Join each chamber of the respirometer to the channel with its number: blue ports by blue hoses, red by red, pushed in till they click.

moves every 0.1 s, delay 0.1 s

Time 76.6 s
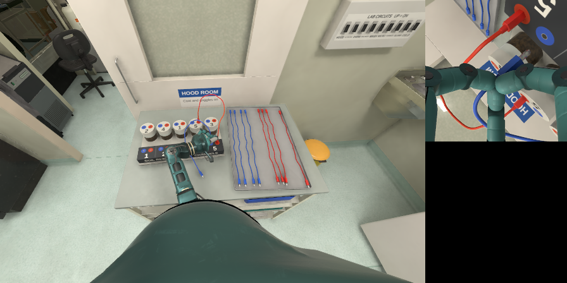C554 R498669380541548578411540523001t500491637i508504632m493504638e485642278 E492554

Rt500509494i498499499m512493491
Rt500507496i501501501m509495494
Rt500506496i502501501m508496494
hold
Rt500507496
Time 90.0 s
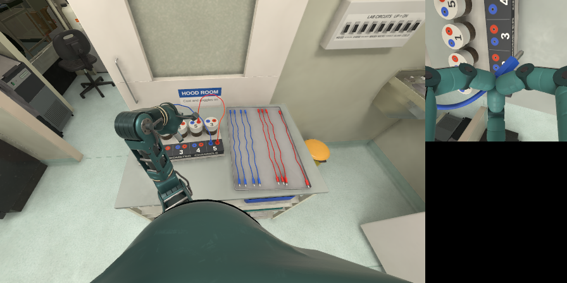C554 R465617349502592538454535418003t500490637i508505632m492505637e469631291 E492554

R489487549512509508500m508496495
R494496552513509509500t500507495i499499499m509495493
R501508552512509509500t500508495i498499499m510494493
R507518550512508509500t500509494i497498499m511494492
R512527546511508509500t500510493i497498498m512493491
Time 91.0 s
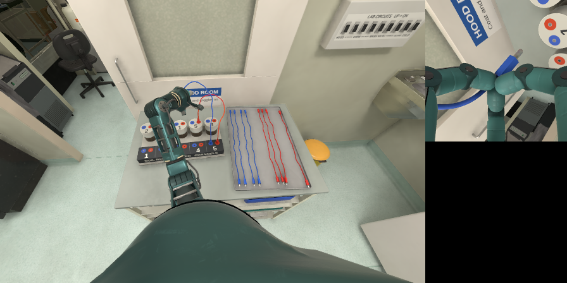C554 R467628399494569572421541454002t500491638i507504632m492505638e477629297 E492554

R509554517508504509500
R507554514508504509500
R505547509506503507500
R504533506504501505500
R503518503
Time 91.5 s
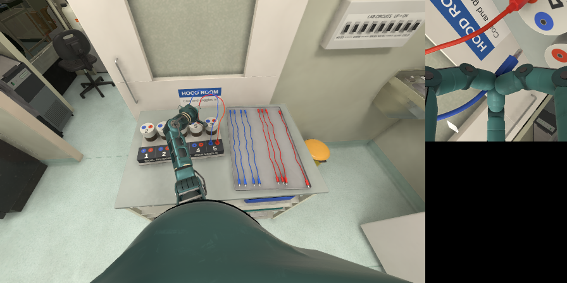C554 R470654409490557582412534466002t500491638i507504632m492505638e482633294 E492554

R501506500t500508494i501500500m510494492
Rt500506496i503502502m508495495
hold
hold
hold
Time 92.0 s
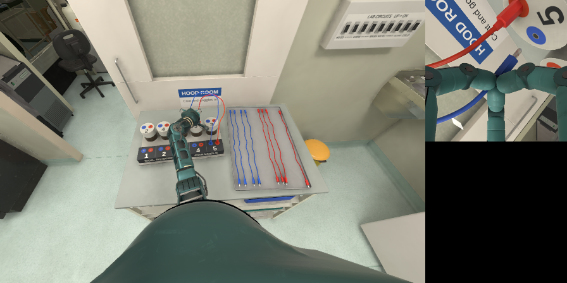C554 R471659410489555583412533466003t500491638i509505633m492505638e483634294 E492554

hold
hold
hold
hold
hold
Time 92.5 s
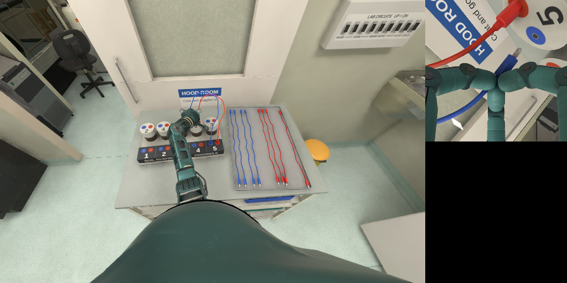C554 R471659410489555583412533466004t500491638i510506634m492505638e483634294 E492554

R500504500499502502500
R501508500498504504500
R501509500497504505500
R501508500497503505500
R500507500
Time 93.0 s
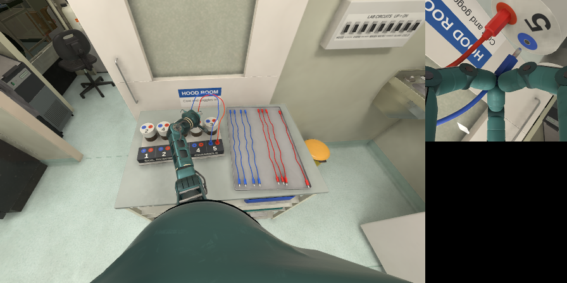C554 R471662410489558581408525470004t500491638i510506634m492505638e482632295 E492554

R500506500
R500505499
R500504500
R500505500
R500505500
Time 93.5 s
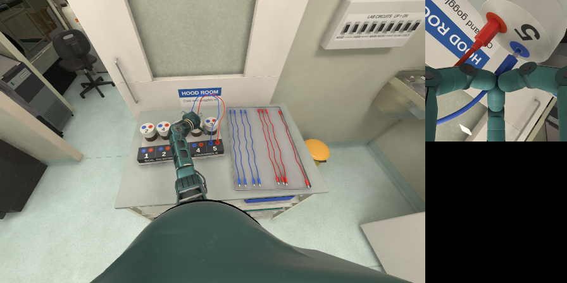C554 R471665410489558581408525470004t500491638i510506634m492505638e482632295 E492554

R500507499499501500500
R500508499498501500500t500507495i499499499m509495493
R501510500496500499500t500508494i498499498m510494492
R501512500494500499500t500509494i497498498m511494492
R501514500492500499500t500510494i496498498m512493491
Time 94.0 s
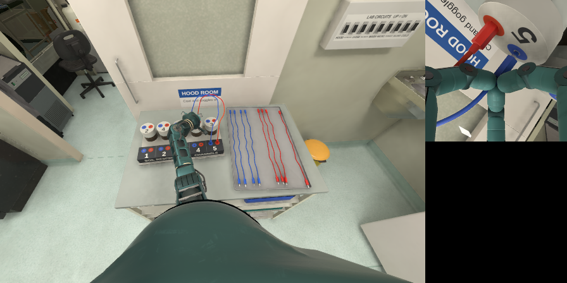C554 R471667410490560579408524470003t500491638i509505632m491505638e481631297 E492554

R500513500492500499500t500510493i496498498m513492490
R501516499492500499500t500511493m514492489
R501518498493500499500
R502520498494500499500
R502522499494500499500
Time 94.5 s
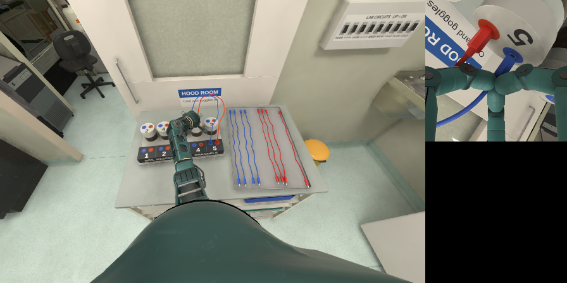C554 R471668411490566574408522468002t500491638i507504632m491505638e481628301 E492554

R502523498
R501523498
R501523497
hold
R501515498
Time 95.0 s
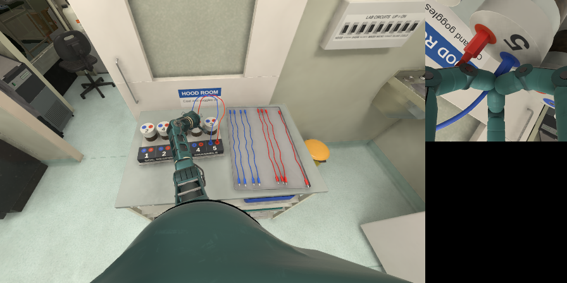C554 R471669411490567573408522467002t500491637i507504632m491505638e480628302 E492554

R501511497
hold
R501511498
hold
hold
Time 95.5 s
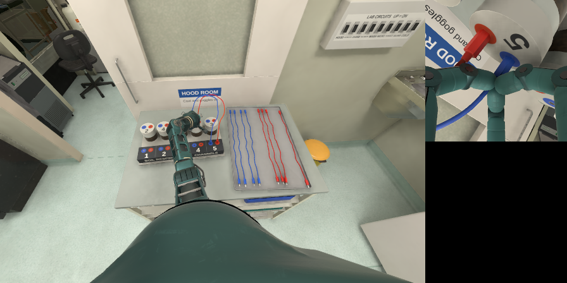C554 R471669410490568572408522467002t500491638i507504632m491505638e481628301 E492554

R501511498498500499500
R501508498t500509494i499499499m512493491
R500503499499500500500t500501496i503502501m504498495
R500501499500501501500t500492499i509505504m495503498
R500500498t500489499i510506504m492505499
R501493494500500500500t500488500m491505499
